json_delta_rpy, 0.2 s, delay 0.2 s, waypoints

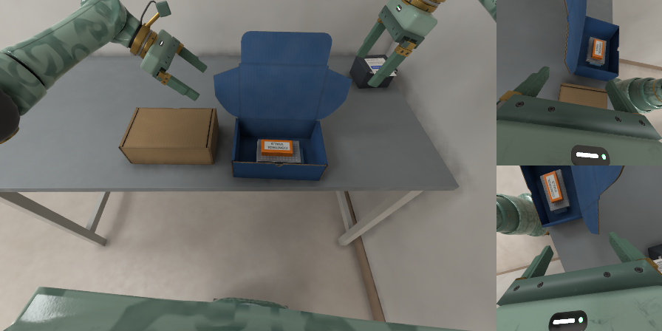R 626 -223 265, -2 26 -97, 100 2 -1, 106. L 622 176 206, 2 -75 -66, -100 -4 1, 107. Base. Camera 145 6 543, 56 5 -83, 9 -100 0

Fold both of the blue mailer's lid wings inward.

{"right": {"position": {"x": 13.4, "y": 6.4, "z": -7.7}, "rotation": {"roll": 0.1, "pitch": -1.0, "yaw": 0.5}}, "left": {"position": {"x": 0.7, "y": -0.5, "z": -0.9}, "rotation": {"roll": -0.1, "pitch": 0.0, "yaw": -0.1}}, "base": {"forward": 0.0, "left": 0.1, "turn_left": 0.0}}
